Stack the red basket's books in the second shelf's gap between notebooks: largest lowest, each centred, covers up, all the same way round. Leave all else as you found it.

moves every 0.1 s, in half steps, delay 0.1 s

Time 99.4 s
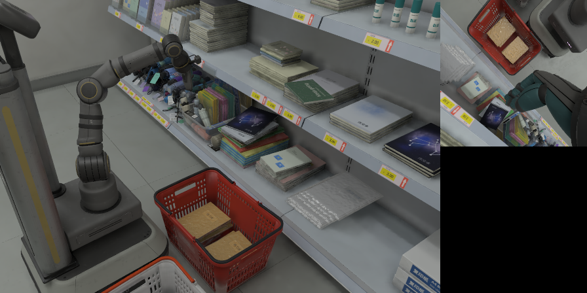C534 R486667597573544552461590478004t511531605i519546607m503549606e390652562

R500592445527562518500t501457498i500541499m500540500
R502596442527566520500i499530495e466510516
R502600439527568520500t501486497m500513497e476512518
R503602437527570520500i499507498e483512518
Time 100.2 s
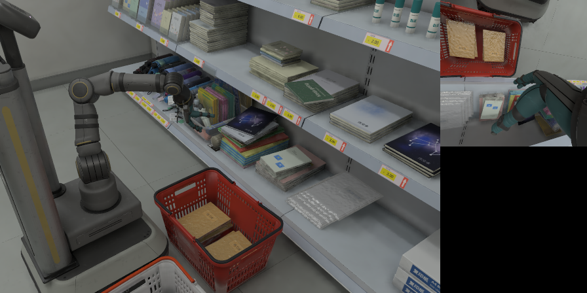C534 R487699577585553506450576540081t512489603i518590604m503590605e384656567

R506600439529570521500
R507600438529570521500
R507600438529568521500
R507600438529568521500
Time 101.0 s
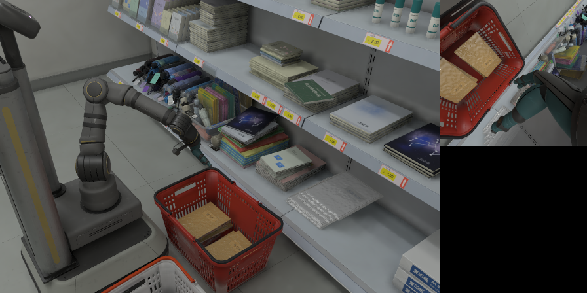C534 R489734555556576468490545589081t513490603i518590604m503590605e397658570

R509600434527568520500
R509600434527568520500
R509600434530568520500
R509598434530568520500
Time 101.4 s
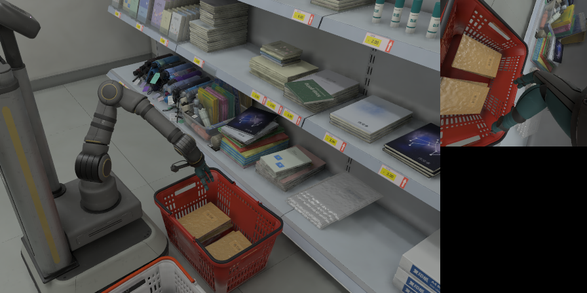C534 R490750544534587464520531593081t513490603i518590604m503590605e410661570

R509596434528568519500
R508594436528566519500
R508588441527560518500
R505564456518544512500
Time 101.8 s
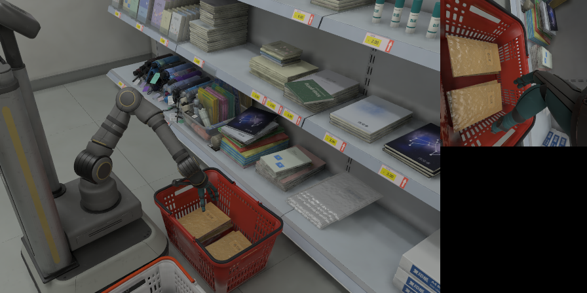C534 R491765534512594469549521585081t513490603i518590604m503590605e425668567

R503536473
R502514489503510502500
hold
hold
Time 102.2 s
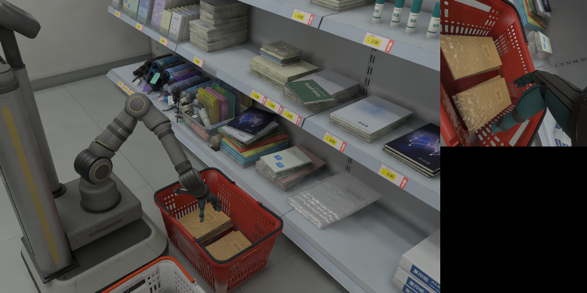C534 R491768532508595471555520581081t513490603i518590604m503590605e430671566

R500500500
hold
hold
hold
R499498502
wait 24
R502520508504504501500
R503542521508510498500
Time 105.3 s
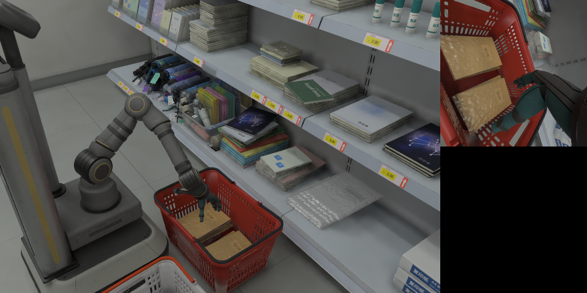C534 R491768532508595471555520581081t513490603i518590604m503590605e430671566

R506568535514516497500
R508588546517520497500e533550512
R510602554519524496500e538564515
R510612557522526495500e540574516
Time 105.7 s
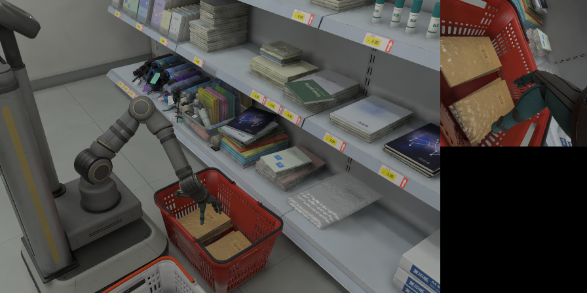C534 R492781539507597478563512577081t513490603i518590604m503590605e434678568

R510614557522526495500e537576512
R510610554522526495500e534580510
R509596549519522496500
R507578540517518497500
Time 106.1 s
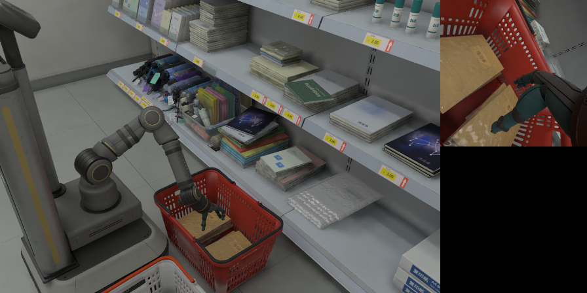C534 R494798548507599489573502568081t513490603i518590604m503590605e440690569

R504550527509512497500
hold
R500510507
hold
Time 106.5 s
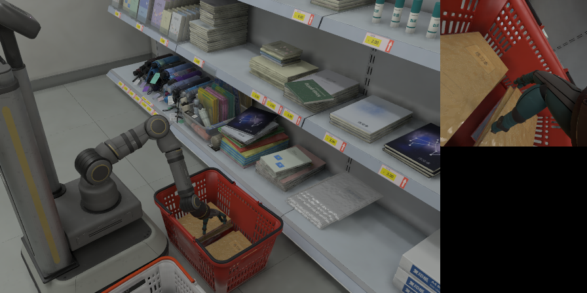C534 R494804552508599493577499564081t513490603i518590604m503590605e441695570

hold
hold
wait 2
Ri498500500m500491501
Ri497499500m500469492
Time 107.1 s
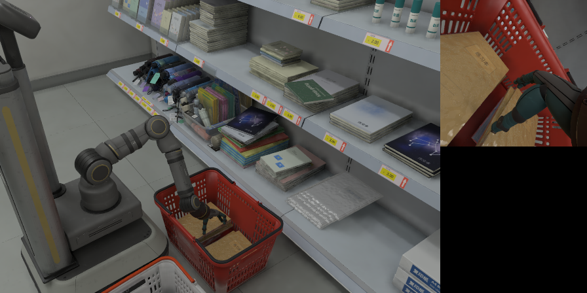C534 R494805552508599493577499564081t513490603i518590604m503588606e441695570

Ri496499500m501453474
Ri496500500m502460462
Rm502479470
Rm501494485
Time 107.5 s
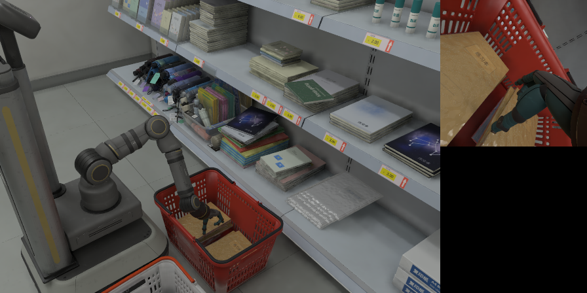C534 R494805552508599493577499564060t513490603i513589604m505537569e441695570

Rm500498494
Rm500499495
Rm500500496
hold
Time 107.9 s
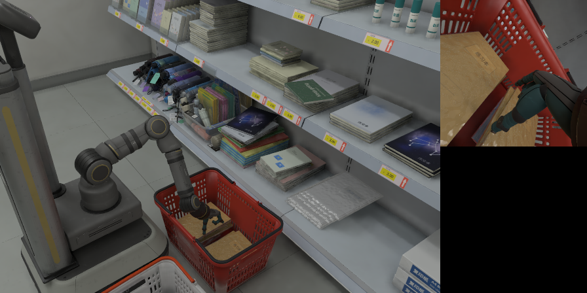C534 R494805552508599493577499564060t513490603i513588604m505536563e441695570

R501512498
R501532498498500499500
R501556498497500498500
R501570498
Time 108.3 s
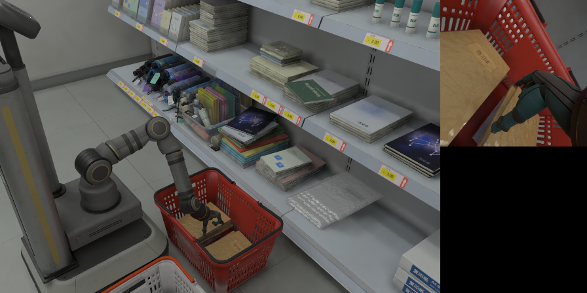C534 R494809552508599492577499564060t513490603i513588604m505537563e442698570

R501576498494500494500
R502572497493500493500e501568510
R503566495491500492500
R504560493489500491500
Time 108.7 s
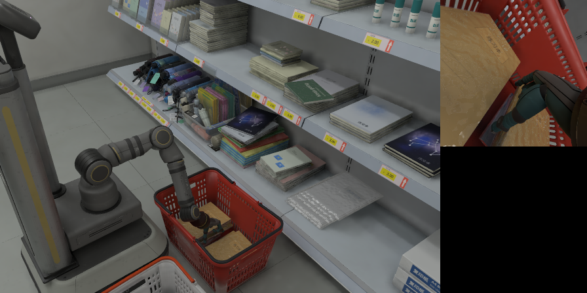C534 R495820551511599489577499564060t513490603i513588604m505537563e443709571

R509552489491500492500
R513542484492500495500
R516528479495500497500
R519514474
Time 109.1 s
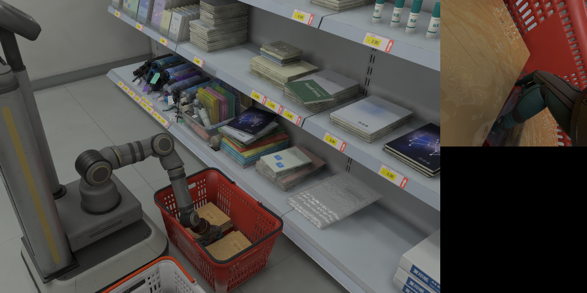C534 R496827549515598484576499564060t513490603i513588604m505537563e443716570

R521506471
R523502469
R519500474
R514498483
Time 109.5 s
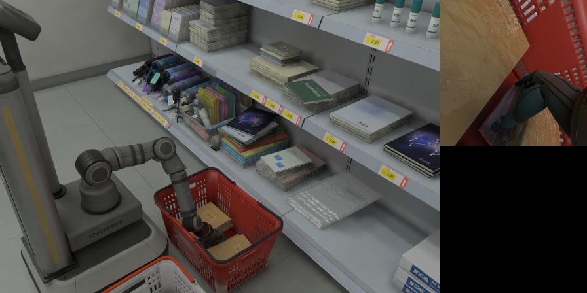C534 R500828545515597484576499565060t513490603i513588604m505537562e446718567

R506488494
R497470505
R492448512
R488428514e486438525
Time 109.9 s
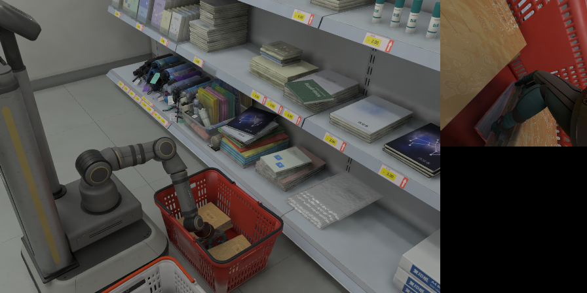C534 R500825545515597484576499564060t513490603i513588604m505537562e445715568

R495410508502500501500e484422521
R501390498e485412512
R522396474503500502500e497422491
R547420442
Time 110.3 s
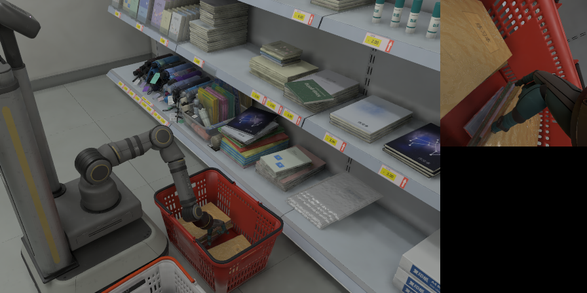C534 R501808544515598485576498564060t513490603i513588604m505537562e443702570

R570454412
R585480393
R590494384
R589500386
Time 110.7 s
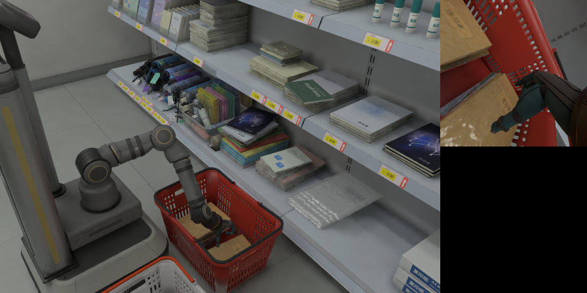C534 R512804530514598485576498564060t513490603i513588604m505537562e450702558

R581502395e532554415
R570502412e524552423
R549502436
R530500462
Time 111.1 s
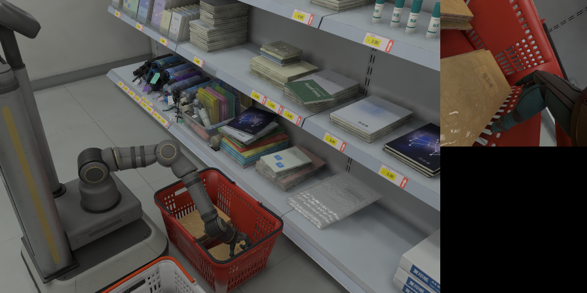C534 R525804515514598486576499564060t513490603i513588604m505537562e454710545

hold
hold
hold
hold
